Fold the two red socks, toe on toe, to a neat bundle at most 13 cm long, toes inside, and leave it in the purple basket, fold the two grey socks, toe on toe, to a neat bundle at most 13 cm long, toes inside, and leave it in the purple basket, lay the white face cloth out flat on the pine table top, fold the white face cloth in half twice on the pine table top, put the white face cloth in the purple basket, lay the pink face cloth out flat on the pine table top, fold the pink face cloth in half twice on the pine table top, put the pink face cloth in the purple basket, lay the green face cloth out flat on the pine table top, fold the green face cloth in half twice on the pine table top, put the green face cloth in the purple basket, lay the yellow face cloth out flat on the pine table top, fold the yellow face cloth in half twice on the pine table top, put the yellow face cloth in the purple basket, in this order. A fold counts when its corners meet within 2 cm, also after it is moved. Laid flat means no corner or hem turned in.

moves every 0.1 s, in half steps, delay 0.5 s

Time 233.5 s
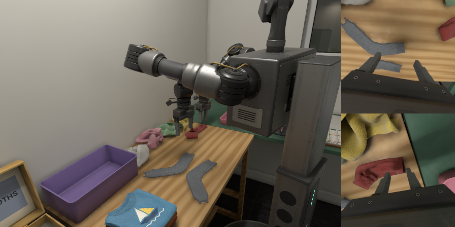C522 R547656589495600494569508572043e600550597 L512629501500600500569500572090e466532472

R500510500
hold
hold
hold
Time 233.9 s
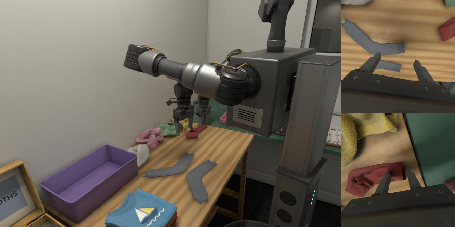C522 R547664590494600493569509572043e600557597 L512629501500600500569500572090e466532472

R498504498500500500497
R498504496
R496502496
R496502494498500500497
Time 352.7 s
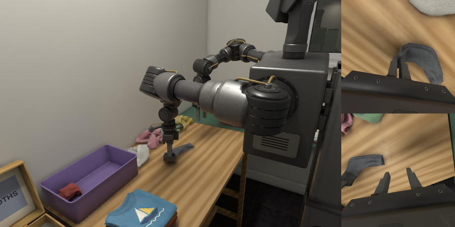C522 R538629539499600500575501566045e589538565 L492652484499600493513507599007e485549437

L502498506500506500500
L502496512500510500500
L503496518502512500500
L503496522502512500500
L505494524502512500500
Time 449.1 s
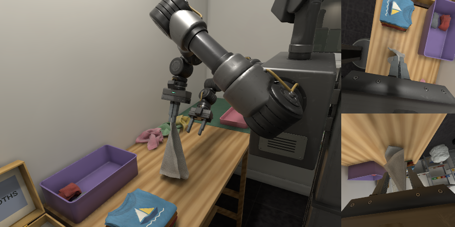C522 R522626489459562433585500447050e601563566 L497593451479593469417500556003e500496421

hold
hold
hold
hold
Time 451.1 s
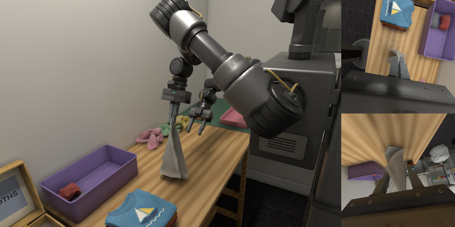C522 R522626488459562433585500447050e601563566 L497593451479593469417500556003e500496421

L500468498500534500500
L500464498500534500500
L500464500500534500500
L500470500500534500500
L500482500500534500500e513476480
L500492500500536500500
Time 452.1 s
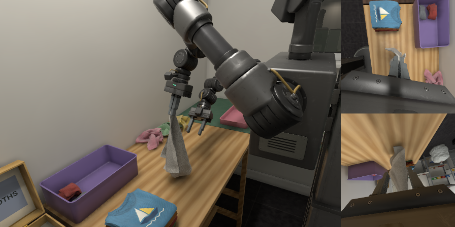C522 R522626488459562433585500447050e601563566 L496585451470593477438500578003e504488415

L500500500500536500500
L500500498500534500500
L498500498500534500500
L500500498500536500500e493490478
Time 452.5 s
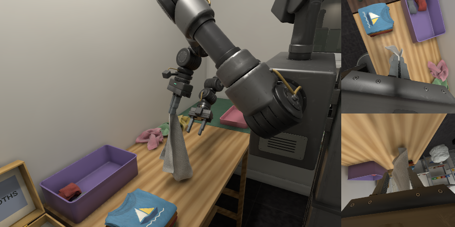C522 R522626488459562433585500447050e601563567 L496584451466593484458500591003e504485412

L500500498500536498500
L500498498500536500500
L500498500500534500500
L500500500500534500500
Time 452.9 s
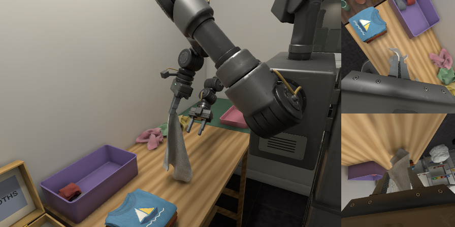C522 R522626488459562433585500447050e601563566 L496584451463593493481500598003e503484409

L500500498500534500500
L500500498500534500500
L500502498500528500500
L500508498500522500500e489504486
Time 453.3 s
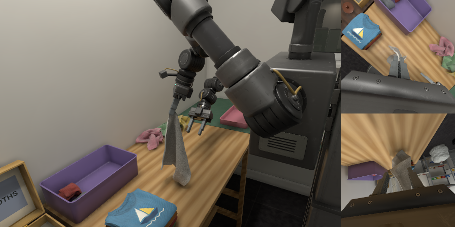C522 R522626488459562433585500447050e601563566 L496584451463593502505500600003e501483404

L500512500500518500500e490506492
L500514500500516500500e488508494
L500514500500516500500e484510491
L498516498500516500500e482512491
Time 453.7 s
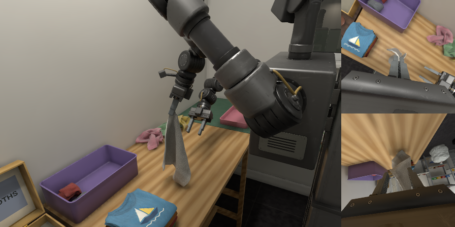C522 R522626488459562433585500447050e601563566 L496584450464593510528500596003e498483399

L498514498500518500500e484510491
L500510498500516500500
L500504498500510500500
L502502500
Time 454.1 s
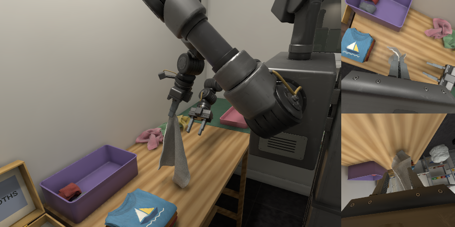C522 R522626488459562433585500447050e601563566 L496586450465593515541500591003e496485397

hold
hold
hold
hold
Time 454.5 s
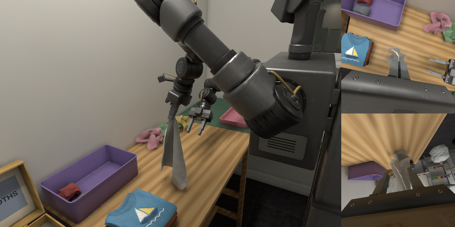C522 R521626488459562433585500447050e601563566 L496589450467593519551500586003e493487396

hold
hold
hold
hold
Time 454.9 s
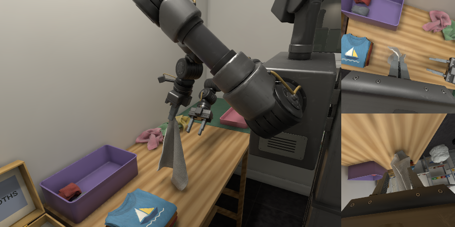C522 R522626488459562433585500447050e601563566 L496589450468593519552500585003e492487396

hold
hold
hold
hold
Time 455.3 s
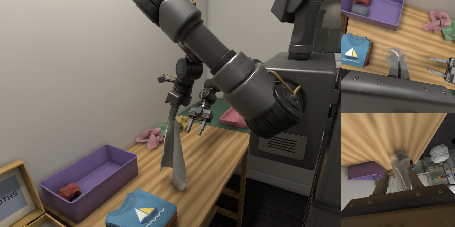C522 R522626488459562433585500447050e601563566 L496589450468593519552500585003e492487396

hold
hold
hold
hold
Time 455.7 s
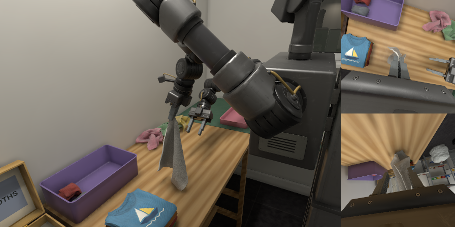C522 R522626488459562433585500447050e601563566 L496589450468593519552500585003e492487396

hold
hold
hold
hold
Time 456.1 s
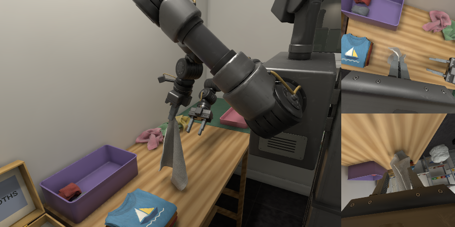C522 R522626488459562433585500447050e601563566 L496589450468593519552500585003e492487396

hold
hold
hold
R490504490496488502500
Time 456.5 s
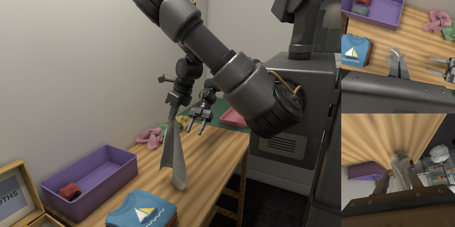C522 R522626488459562433585500447050e601563566 L496589450468593519552500585003e492487396

R479508481492478502497e460504487
R467514473490470504500e441508478
R459518468490470504500
R453522464490470504500
R451524462490470502497
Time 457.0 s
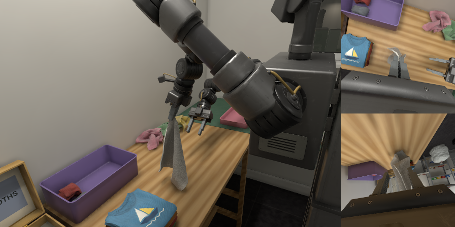C522 R521626488459562433585500448050e601563566 L496589450468593519552500585003e492487396

R449524462490470502500
R451524460490470504500
R455524462492470504500
R463524463492472504500
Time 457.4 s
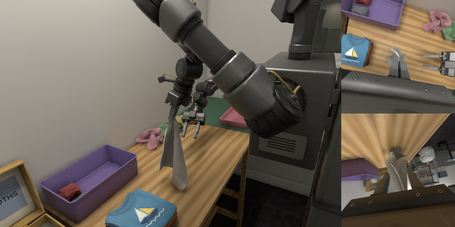C522 R515629483472556422594499466047e591565563 L496589450468593519552500585003e492487396

R475522461494482502500
R487522460498492500497
R498522458500500500497
R502522458500502500497
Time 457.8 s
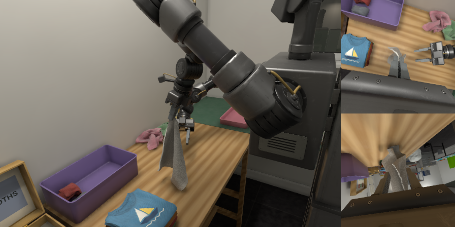C522 R505633476488550414599499486044e574569552 L496589450468593519552500585003e492487396

R503518464
R501514470500500500500
R501508482
hold
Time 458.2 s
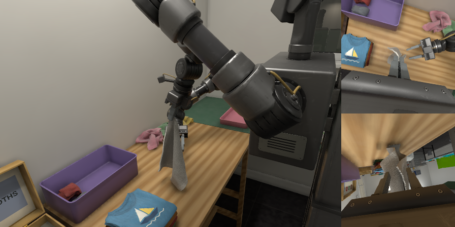C522 R500638468498547412600499497044e562572542 L496589450468593519552500585003e492487396

hold
hold
hold
hold
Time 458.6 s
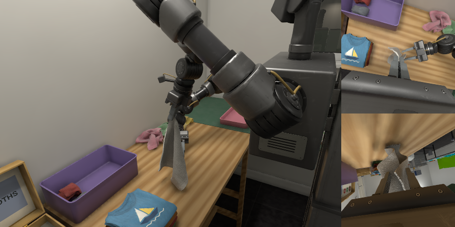C522 R501641461498547412600500497041e561576539 L496589450468593519552500585003e492487396

hold
R500500500
hold
hold
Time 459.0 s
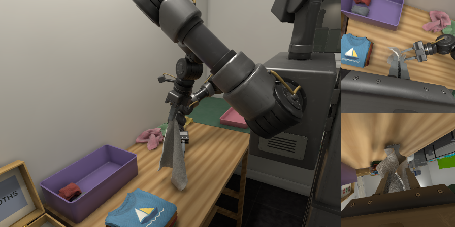C522 R501642461497547412600500497041e561576538 L496589450468593519552500585003e492487396

hold
hold
hold
hold
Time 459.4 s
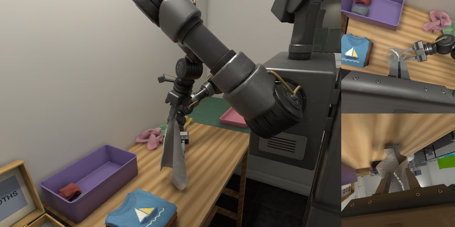C522 R501642461497547412600500497041e561576538 L496589450468593519552500585003e492487396

hold
hold
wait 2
R500500500500500500496
hold
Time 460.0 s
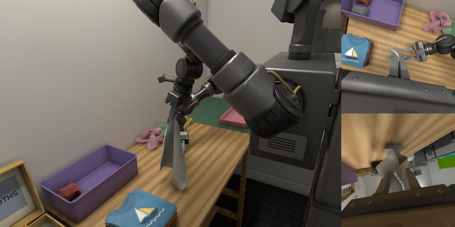C522 R501642461497547412600500497041e561576538 L496589450468593519552500585003e492487396

hold
R500500500500500500496
hold
R500500500500500500496
hold
R500500500500500500496
hold
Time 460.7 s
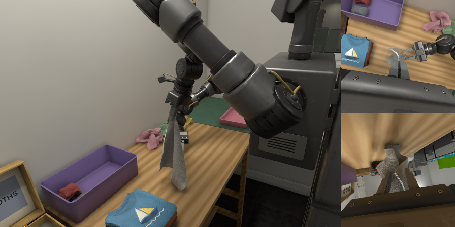C522 R501642461497547412600500497033e560576538 L496589450468593519552500585003e492487396

R502500500500500500496
hold
R500500500500500500496
hold
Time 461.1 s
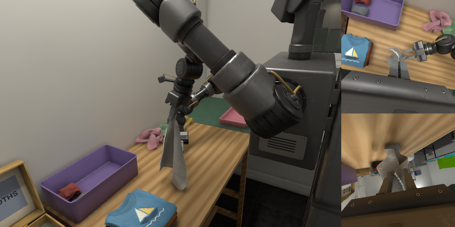C522 R501642461497547412600500497025e560576538 L496589450468593519552500585003e492487396

R500500498500500500496
hold
R500498500500500500497
hold
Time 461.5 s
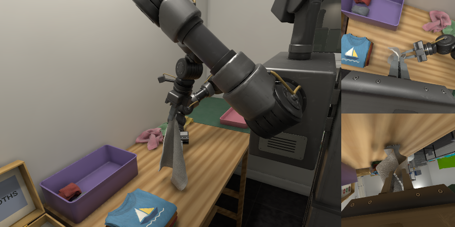C522 R501642461497547412600500497017e561576538 L496589450468593519552500585003e492487396

R500500500500500500497
hold
R500500500500500500497
hold
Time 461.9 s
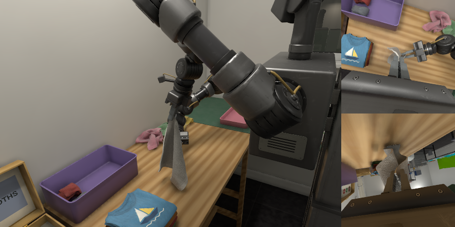C522 R501642461498547412600499497010e560576538 L496589450468593519552500585003e492487396

hold
hold
hold
R502500500500500500506
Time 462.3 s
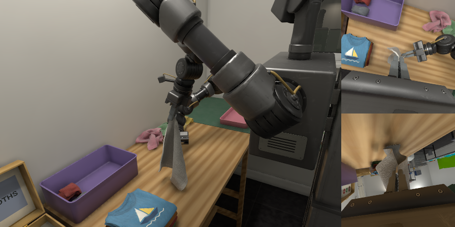C522 R501642461498547412600499497003e560576538 L496589450468593519552500585003e492487396

R502498506504502500500 L496500500502496498500
R501494516512506498500 L492500504504486496500
R501488530518510499500 L486500507504476494500
R501482538520510497500e509452524 L482500509504474494500
R502478546520510497500 L480502511504474492500
R502476550520510497500 L478502511506474492500
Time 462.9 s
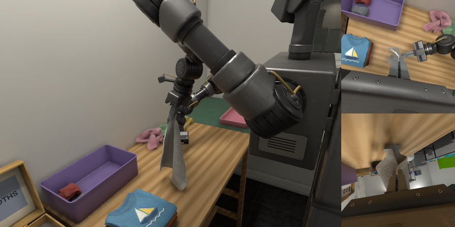C522 R501642461497547412600499497003e560576538 L496589450468593519552500585003e492487396

R502476550520510497500 L476502511506472494500
R502476548520510497500 L476500511506472494500
R502474546520512497500 L478502513504472494500
R502476544520512497500 L480502513504472494500
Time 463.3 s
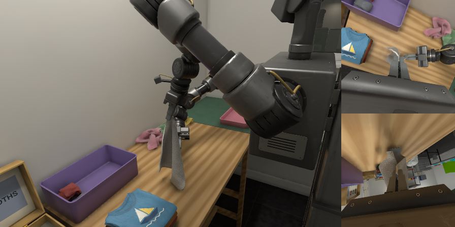C522 R501639467493557418600499491003e563571542 L493589452469593517539496592003e491488396

R500476542520510497500 L482504513504474494500
R501476540520510495500 L482506513506474492500
R499474538520510495500 L481506515506472492500
R499474538520510497500 L479506515506472494500e498510508
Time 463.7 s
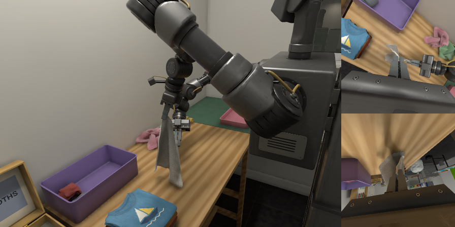C522 R502635477489568427599498483003e565561547 L488589454470594515521491597003e489490396

R499474540520510497500 L481506515504474494500e500508510
R501474540520512497500 L483506515506474494500
R501474540520512497500e502450496 L483506515506472494500
R499474538520512497500 L483508515504472494500
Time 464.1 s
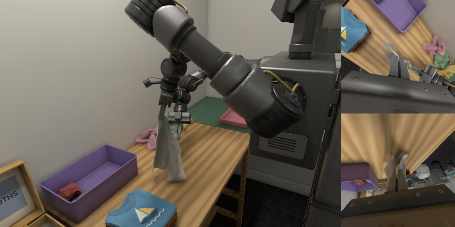C522 R502630485485577438597499476003e568553549 L484591457472595513502487599003e487493397

R497472536520510497500 L481508517504474492500
R497472536520510497500 L483510517506474492500
R497472536522510497500 L483508517506474494500
R497472536520512497500 L485508517506472494500
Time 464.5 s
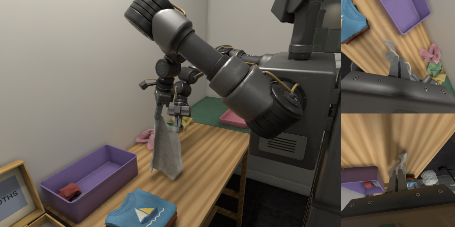C522 R502625493483585450595500468003e569544550 L481592460474596512483484597003e486495399

R497472534520512497500 L485510519504472494500
R497470536520510497500 L485510519504472494500
R497470536520510497500 L483510521504474494500
R495468536520510497500 L483510521506474494500
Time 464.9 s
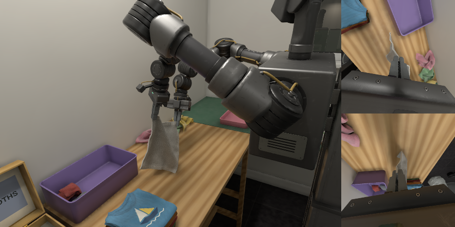C522 R501619500482591464592503462003e569535549 L477594463477597510465482592003e485498401

R493466534520512497500 L485512523506474492500
R493464536522512495500 L485514525506472492500
R493464536522512495500 L485514527506472494500
R493464534520510497500 L485514525506474494500
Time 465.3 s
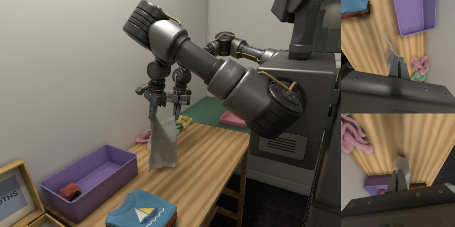C522 R500614507482596478589507456003e568528546 L474596467479597509448481583003e483502404

R495470530520510497500 L487512524506474494500e501516518
R497474528520512497500 L491510520504474494500
R497482518516510499500 L493506514504478494500
hold
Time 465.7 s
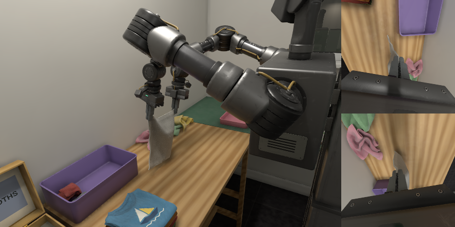C522 R499607514483598493586511450003e566521542 L471598472482598509432481571003e482507407

R500498502
hold
hold
hold
